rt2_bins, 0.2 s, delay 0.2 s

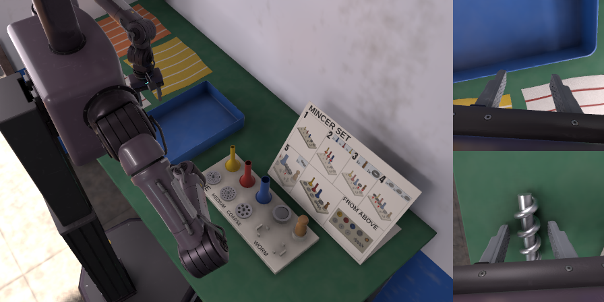R 164 -162 18, 0 0 -100, 96 26 0, 52. L 285 247 112, 0 0 -100, -98 20 0, 59. Base. Camera -53 -831 1267, 31 51 -80, 85 -53 -1

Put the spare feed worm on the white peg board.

0 128 128 128 128 128 128 163 128 128 128 128 128 128 118 128 128 128
